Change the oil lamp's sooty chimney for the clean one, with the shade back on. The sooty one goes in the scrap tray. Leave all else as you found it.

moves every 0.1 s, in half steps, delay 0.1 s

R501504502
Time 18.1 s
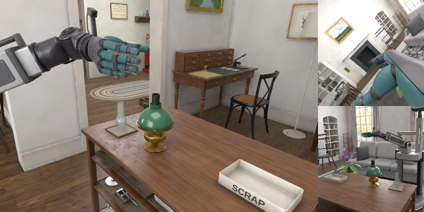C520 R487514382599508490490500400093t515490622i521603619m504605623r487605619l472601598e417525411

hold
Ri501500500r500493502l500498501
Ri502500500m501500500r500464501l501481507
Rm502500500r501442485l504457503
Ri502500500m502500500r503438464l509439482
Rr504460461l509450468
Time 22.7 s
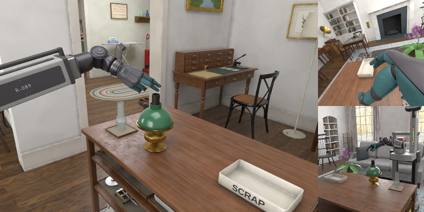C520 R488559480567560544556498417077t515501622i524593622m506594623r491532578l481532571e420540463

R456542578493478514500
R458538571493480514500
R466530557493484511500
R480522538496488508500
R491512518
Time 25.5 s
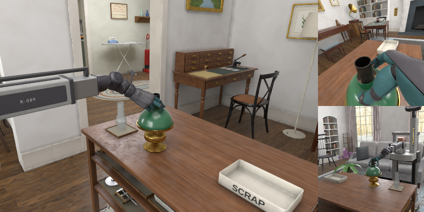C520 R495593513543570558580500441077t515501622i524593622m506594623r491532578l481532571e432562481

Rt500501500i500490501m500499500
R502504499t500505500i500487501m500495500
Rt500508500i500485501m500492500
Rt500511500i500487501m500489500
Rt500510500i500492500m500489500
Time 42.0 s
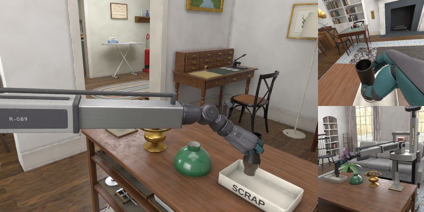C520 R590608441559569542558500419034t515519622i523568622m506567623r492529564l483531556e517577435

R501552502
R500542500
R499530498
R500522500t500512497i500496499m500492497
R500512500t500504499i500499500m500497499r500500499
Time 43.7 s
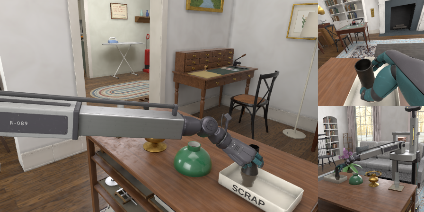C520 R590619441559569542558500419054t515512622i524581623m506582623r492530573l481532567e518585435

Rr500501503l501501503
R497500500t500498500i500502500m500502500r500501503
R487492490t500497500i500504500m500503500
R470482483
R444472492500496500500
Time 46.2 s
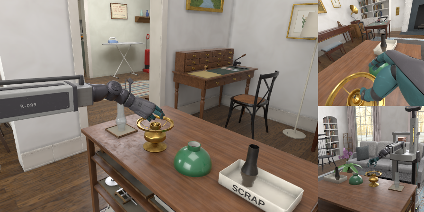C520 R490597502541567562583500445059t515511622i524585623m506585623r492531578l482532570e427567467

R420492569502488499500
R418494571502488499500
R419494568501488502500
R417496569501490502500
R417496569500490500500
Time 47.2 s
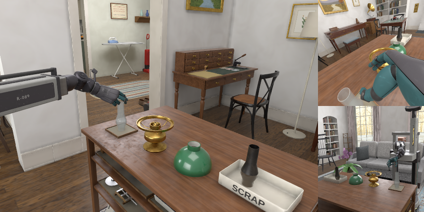C520 R443595539528566570593500463059t515511622i524585623m506585623r492531578l482532570e392565490

R468524527500494500500
R486518512501496502500
R498508504
hold
hold
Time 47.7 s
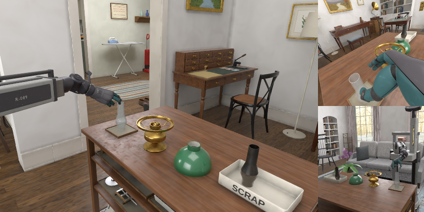C520 R438598543526566571594500465059t515511622i524585623m506585623r492531578l482532570e389568492

hold
hold
R506502498
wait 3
R509520505
R514538514
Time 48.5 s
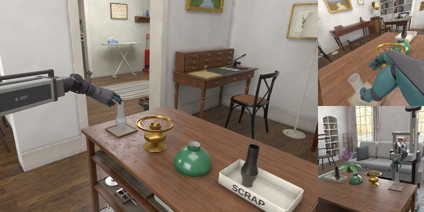C520 R439598543526566571594500465059t515511622i524585623m506585623r492531578l482532570e390569492

R522558529
R525570539
R525566542
R519552539t500501500i500497500m500498500
R513536531t500504500i500493500m500495500
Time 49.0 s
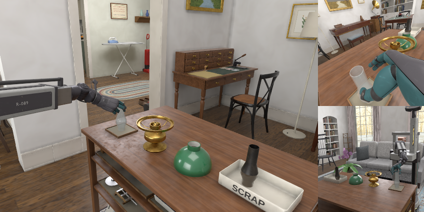C520 R444613553526566571594500465059t515511622i524585623m506585623r492531578l482532570e395582503

R509526521t500508500i500490500m500491500
R505514509t500510500i500489500m500489500
R503506500t500509500i500489500m500489500
Ri500489500m500489500
Rt499500500i500490500m500492500
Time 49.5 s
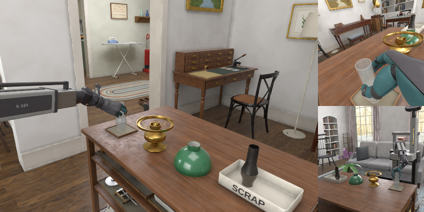C520 R446618557526566571594500465036t516520622i524571623m506572623r492531578l482532570e396585506

Rt500500499i499500500m500499499
Rt501510497i499499499m500499498r500499496l501499497
Rt502517496i499498499m500497498l502499496
Rt501514497i499495499m500495498r500499496
Rt501516496i499489498m499489497r500499496l502500496
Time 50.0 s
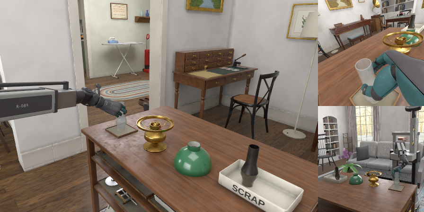C520 R446618557526566571594500465034t516521621i524570623m506570623r492531575l482531567e396585506

Rt501515497i499488498r500499496l501499496
Rr500499496
Rm500491498r500499496l501500496
R503492500t501517496i499492498r500499496l501500496
R503470500
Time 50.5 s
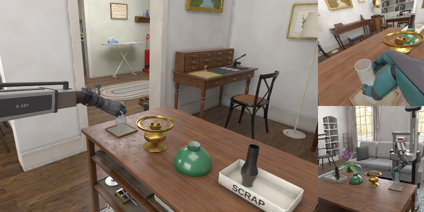C520 R446618557526566571594500466033t515519622i524568623m506568623r492529570l483530561e397584506

R503442497500502500500t502518496r500499496l501500497
R508416494500504500500
R515402487500506500500i499492499r500500496
R526398478500508500500
R538406468500510500500
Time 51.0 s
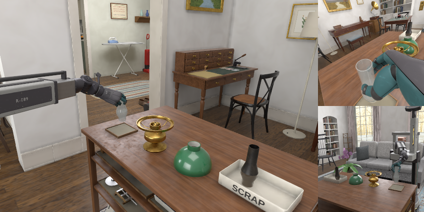C520 R448597555528566569593500462033t515520622i524568623m506568623r492528565l483530557e398564505

R549418456500510500500
R563436445502512499500
R572454437502512499500
R579470432500510500500
R582484427500510500500
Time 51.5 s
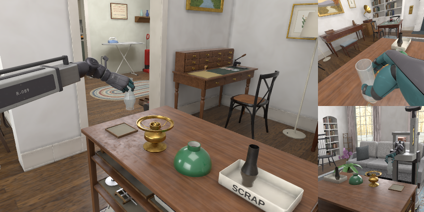C520 R464578540535566566588500453033t515520622i524568623m506568623r492528565l483530557e410551495

R584496425502512499500
R585500427502512499500
R583504428500512500500
R580512428499512498500
R567520439499510498500
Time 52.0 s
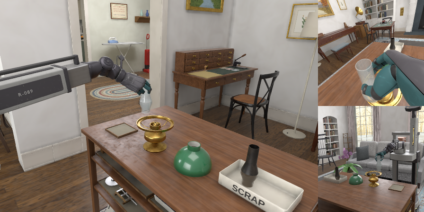C520 R487576520541566563583501445033t515520622i524568623m506568623r492528565l483530557e427551482

R546528459500508500500
R525524480
R509514492
hold
hold
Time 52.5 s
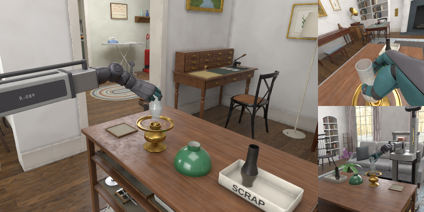C520 R496581512544566561581500441033t515520622i524568623m506568623r492528565l483530557e432554479

R502502499
R502508499498502501500
R500518500496502501500
R501526502494500502500
R503528500
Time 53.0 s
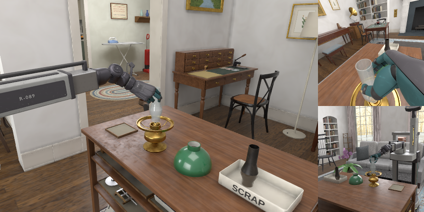C520 R496584513544568558580499440033t515520622i524568623m506568623r492528565l483530557e432556480

R502526499
R502524499498500501500
R502524499
R502522499
R502516499
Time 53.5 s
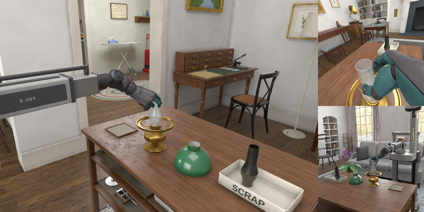C520 R496590512544569558580499441033t515520622i524568623m506568623r492528565l483530557e433561480

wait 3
R503506500t501513497i499493499m500494498
Rt500504499i500498499m500498499r500500499
Rt500499500i500501500m500501500r500500499l500500499
Rr499500500l499500500
Rt500499500i500501500m500501500r499500500l500500501
Ri500501500m500501500r500500501l500500501
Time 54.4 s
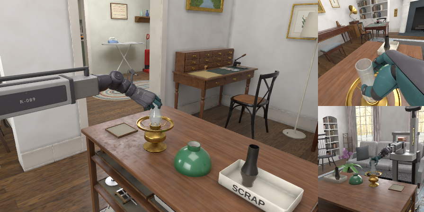C520 R496591512544569558580499441038t516517622i524570623m506570623r492528565l483530557e433561480

Rt500497500i500503500m500503500r501500500
Rt499494500i500508500m500508500r500500503l501500504
Rt499492500i500511500m500512500r499501506l501499505
Rt499495500l500501507
R500502500t500499500l500501505
Rt500502500r500501503l499503506
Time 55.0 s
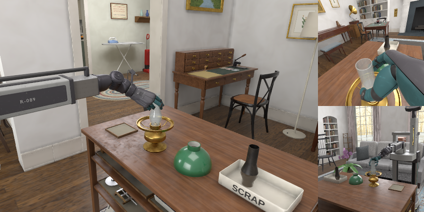C520 R496591513544569558580499441056t515510622i524581623m506582623r492529572l483531563e432561480

Rr500501503l500502507
Rt500502500r500501503l500501506
Rt500501500r500501503
Rr500501502
hold
R500502497t500498500i500503500m500502500
R493492485t500494500i500506500m500505500
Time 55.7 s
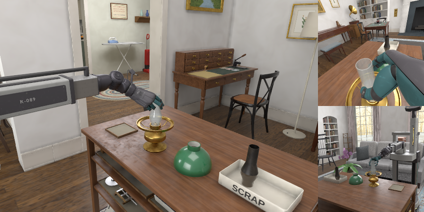C520 R495591513544569558580499441054t515513622i524582623m506583623r492531578l482532570e432561480

R484484469t500491500i500509499m500509499
R490486444501504502500t500490500i500509499m500509500
R506494422501510502500
R530516418500514500500m500503500
R551536418500516500500t500499500
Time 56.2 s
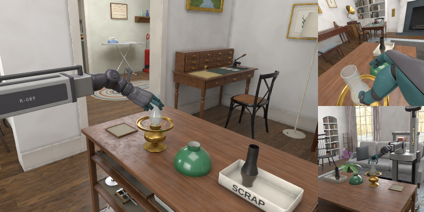C520 R494588498546569556578500437076t515502622i524593622m507593623r492531578l482532570e431560468

R563546422498516501500
R567548424498516501500
R568550428500516500500
R567550431500514500500
R569552432497514500500
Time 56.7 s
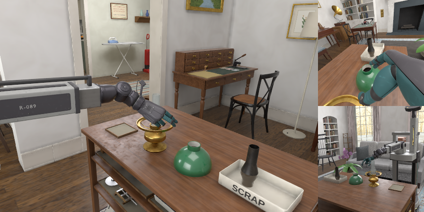C520 R512600477553569549568500427077t515502622i524594622m507593623r492531578l482532570e446570457

R564548439497514500500
R551538452500512500500
R536528465500508500500
R519516482
hold
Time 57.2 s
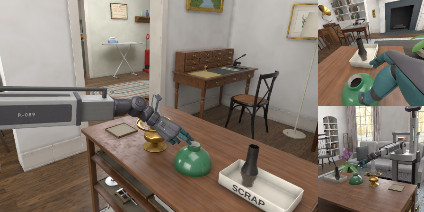C520 R526610464557569544561500421077t515502622i524594622m507593623r492532578l482532570e456577451

hold
hold
hold
hold
R500504503
hold
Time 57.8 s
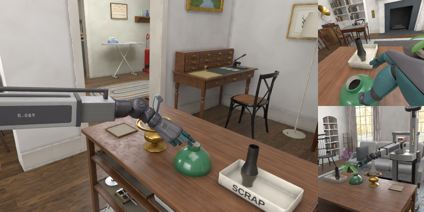C520 R526610464557569544561500420077t515502622i524594622m507593623r492532578l482532570e456577451

hold
hold
R511514507
R523526515
R535542526
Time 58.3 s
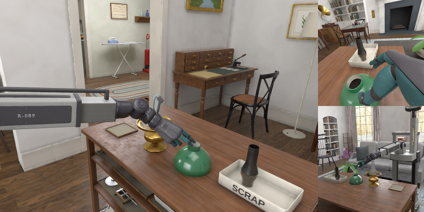C520 R528613466557569544561500420077t515502622i524594622m507593623r492532578l482532570e458579453

R542552532
R540550529
R533544524
R524532516
R516522510
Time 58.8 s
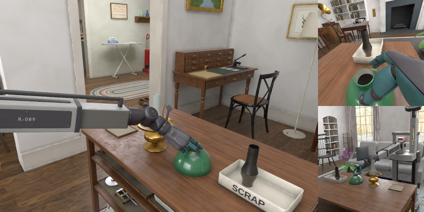C520 R537624473557569544561500420077t515502622i524594622m507593623r492532578l482532570e468589460

R508512506
hold
hold
R502502499t500502500i500498500m500498500
Rt500505500i500495501m500495500
Rt500509500i500492501m500491500
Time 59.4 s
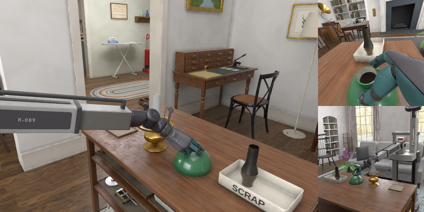C520 R538625473557569544561500420075t515502622i524592622m507593623r492532578l482532570e469590461

Rt500511500i500490501m500489500
Rt500509500i500489500m500489500
Rt500507500i500489500m500489500
Rt500493500i500491500m500488500
Rt501501499i499501500m499498499
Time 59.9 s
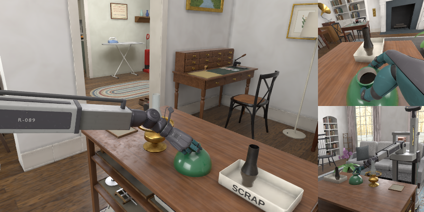C520 R538625473557569544561500420054t515511622i524580623m507581623r492532578l482532570e469590460

Rt501514498i499497500m499495498r500499496l501500498
Rt502528495i499495499m499493497l501499496
Ri499489499m499488497r500499496l502499496
Rt502527494i499484498m499483496r500499496l502499496
Ri499483498m499482496r500499496l502500496
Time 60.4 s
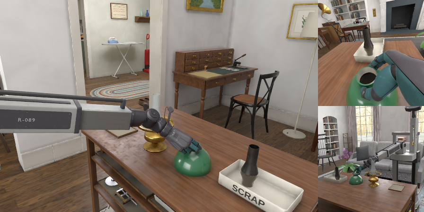C520 R538625474557569543561499421051t515513622i524579623m507579622r492530574l483531565e469590461

Rr500499496l501499496
Rr500499496l501499496
R501502502t502528493r500499496l500500497
R501486502m498484496r500499496
R500464503r500499496l500500498
R497434503500498500500r500499496l500500498
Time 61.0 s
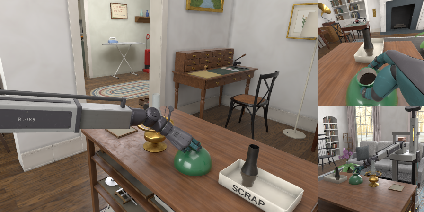C520 R538621474557569544561500420050t514513623i524578623m507578623r492529568l483530559e469586461

R495408504500496500500
R492398506500496500500
R489398509500494500500t503527493r500501498l501501499
R489396512500494500500
R486396514500494500500
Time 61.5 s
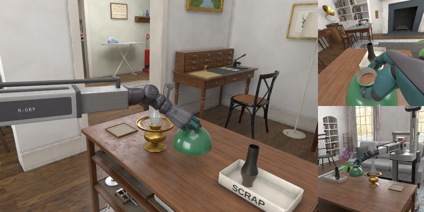C520 R535593476555570546564500423050t514513623i523578623m506578623r492529565l483531556e466563461

R483400517502494499500r499500498
R480400519502492499500
R475404523500492500500
R470406530500492500500
R462410539502492499500
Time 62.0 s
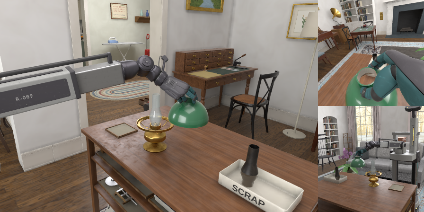C520 R529566482552570549569500428050t515513623i523578623m506578623r492528564l483531556e461540463

R455418543502490499500
R447430549500490500500
R441444557500488500500
R432460565500488500500
R429478567502490499500
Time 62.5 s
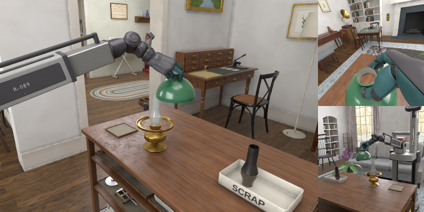C520 R512548497547570554576499435050t515513623i523578623m506578623r492528564l483531556e447525472

R429494567503490500500
R433504563501490502500
R447510552500492500500
R464510535500494500500
R484504516
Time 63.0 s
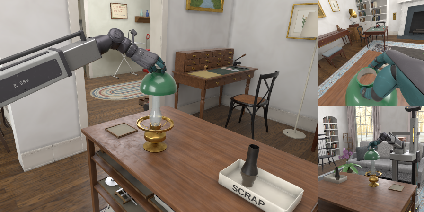C520 R496548512543570557580499440050t515513623i523578623m506578623r492528564l483531556e434525481

R495502504
hold
hold
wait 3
R503500497
hold
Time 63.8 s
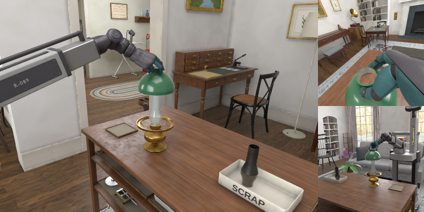C520 R495548513543570558580500441050t515513623i523578623m506578623r492528564l483531556e433525481

hold
hold
R500522497
R500546497
R502574499498500501500
R502594499497500503500
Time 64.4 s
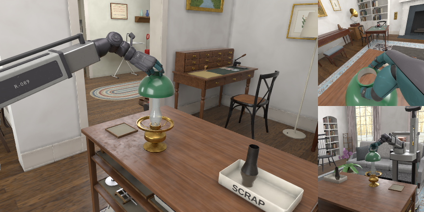C520 R495555512543570558580500441050t515513623i523578623m506578623r492528564l483531556e433533481

R502598499
R502594499498500501500
R500588497
R500584497
R500570497
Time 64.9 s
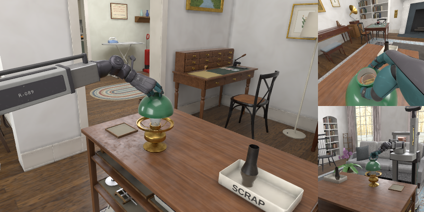C520 R495580513542571557581499441050t515513623i523578623m506578623r492528564l483531556e433554481

R500554497
R502540499
R500528500
R500514500
R500506497
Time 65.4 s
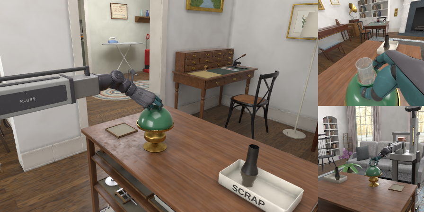C520 R495592513542571557581499441050t515513623i524578623m507578623r492528564l483531556e433561481

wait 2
R503506500t502521496i499488499m499489498l500500501
Rt500507499i500496500m500496499r500500499l500500501
Rt500499500i500501500m500501500r501500500l501500500
Rr501500500l501500500
Rt500499500i500501500m500501500r499500500
Rt500499500m500501500r499500500
Rt500497500i500503500m500503500
Rt500494499i500506500m500508500r500500503l500499503
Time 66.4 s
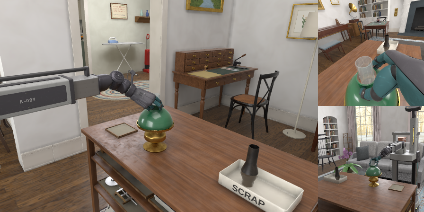C520 R495593513542571556581500441056t515510623i524581623m507580623r492528565l483531556e433562481

Rt500492499i500509500m499511500r500499505l499500508
Rt500496499i500508499r500502509l499500507
Rm499504500l500502509
Rr500501504l500501506
R500500497t500498500i500503499m500503500r499502505l500502506
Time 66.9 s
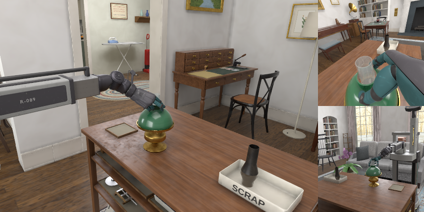C520 R495593513542571556581500441072t515504622i524591623m506591623r492530574l482531566e433562481

R495490491t500495500i500506499m500506500r499501503l500500504
R490478482t500492500i500508498m500509500l500501502
R483460473t500491500i500508498m500509500r500500501l500500502
R475444464i500506498
R470436457
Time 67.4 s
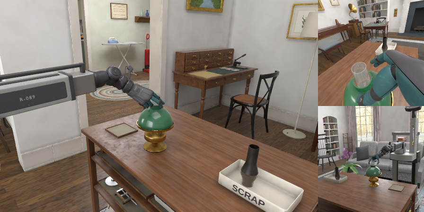C520 R491583507542571556581499441092t515494622i524600620m506601623r491531578l482532570e428554475

R469432456
R470434457m500501500
R474442462
R480456470
R488470479
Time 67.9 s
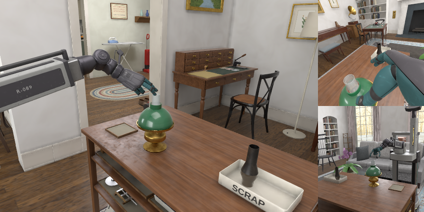C520 R483566496542571556581499441093t515493622i524602620m506602623r491531578l482532570e420540465

R497488490
hold
R503502500
hold
hold
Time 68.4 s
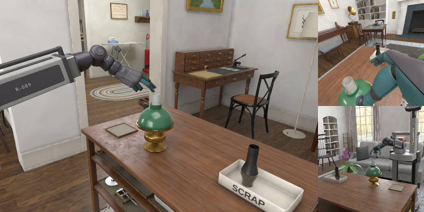C520 R482564494542571556581499441093t515493622i524602620m506603623r491531578l482532570e420539464

hold
hold
hold
hold
hold
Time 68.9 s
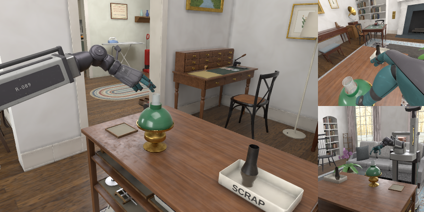C520 R482564494542571556581499441093t515493622i524602620m506603623r491531578l482532570e420539464

done
